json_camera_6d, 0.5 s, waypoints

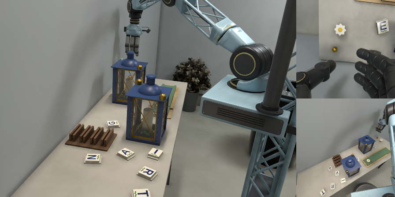R -95 -306 1889, -6 93 37, -14 36 -92, 40, tips 0 -33 176, 30 31 178, 0 30 178, -30 31 178. Camera 651, 7 -92 -38
{"arm": {"position": [-0.095, -0.306, 1.889], "rotation": [0.988, 0.108, -0.107, -0.140, 0.363, -0.921], "gripper": 0.040, "thumb": [0.000, -0.033, 0.176], "index": [0.030, 0.031, 0.178], "middle": [0.000, 0.030, 0.178], "ring": [-0.030, 0.031, 0.178]}}

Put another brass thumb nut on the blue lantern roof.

{"arm": {"position": [-0.110, -0.250, 1.967], "rotation": [0.990, 0.110, -0.093, -0.127, 0.371, -0.920], "gripper": 0.040, "thumb": [0.000, -0.032, 0.176], "index": [0.030, 0.031, 0.178], "middle": [0.000, 0.030, 0.178], "ring": [-0.030, 0.031, 0.178]}}
